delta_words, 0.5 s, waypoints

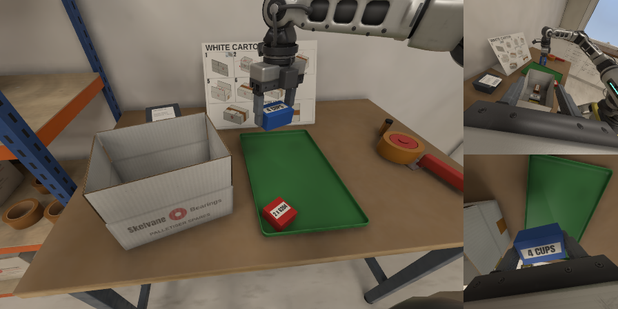R 100 244 420, 3 100 -8, 88 1 48, 75. L -336 34 228, 85 31 43, 45 1 -89, 63. Base. Head -20 41. Camera 427, 0 66 75, 100 0 0

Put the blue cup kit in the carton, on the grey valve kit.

R left 121 up 54 near 55 ccw 34 close 8 L right 0 B500500500 E501500
